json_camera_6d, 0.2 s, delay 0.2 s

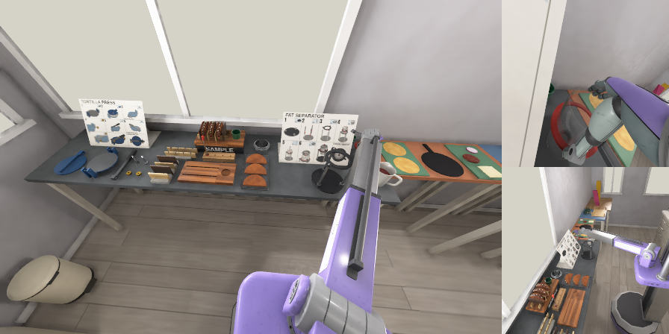R 705 -150 1040, 19 42 89, 75 -64 14, 93, tips 15 -17 118, 21 111 115, 4 112 118, -12 113 115, -29 107 94. Base. Head 5 48. Camera 780, 0 -67 -74
{"arm": {"position": [0.705, -0.150, 1.040], "rotation": [-0.631, -0.641, 0.436, 0.752, -0.643, 0.143], "gripper": 0.093, "thumb": [0.015, -0.017, 0.118], "index": [0.021, 0.111, 0.115], "middle": [0.004, 0.112, 0.118], "ring": [-0.012, 0.113, 0.115], "little": [-0.029, 0.107, 0.094]}, "base": [0.000, 0.000, 0.000], "head": [0.087, 0.838]}

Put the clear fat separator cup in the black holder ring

{"arm": {"position": [0.705, -0.150, 1.039], "rotation": [-0.631, -0.641, 0.436, 0.752, -0.643, 0.143], "gripper": 0.093, "thumb": [0.015, -0.018, 0.118], "index": [0.021, 0.112, 0.114], "middle": [0.004, 0.112, 0.118], "ring": [-0.012, 0.113, 0.115], "little": [-0.029, 0.109, 0.094]}, "base": [0.000, 0.000, 0.000], "head": [0.086, 0.838]}
